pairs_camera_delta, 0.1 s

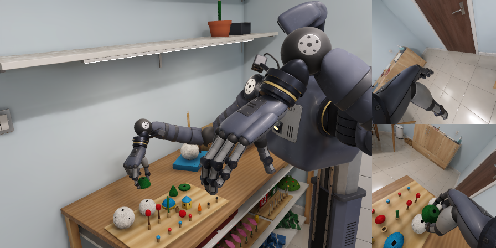R -170 228 1199, 22 95 20, -47 28 -83, 32, tips 15 14 125, 15 77 126, 7 44 66, -10 42 59, -22 41 54. L 90 84 513, 5 95 31, 95 -14 29, 96, tips 15 12 123, 21 -106 124, 4 -106 125, -13 -107 122, -28 -104 102. Camera 1489, -5 -95 -30

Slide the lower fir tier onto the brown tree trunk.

R: position x=+6 y=-23 z=+50 rotation rx=+0.3 ry=+5.2 rz=+1.7 grip=-15 thumb thumb_x=+0 thumb_y=+4 thumb_z=+0 index index_x=+0 index_y=-3 index_z=+0 middle middle_x=+0 middle_y=+0 middle_z=+2 ring ring_x=+0 ring_y=-1 ring_z=+2 little little_x=+0 little_y=-1 little_z=+2 | L: position x=+0 y=+0 z=+0 rotation rx=-0.1 ry=+0.0 rz=+0.0
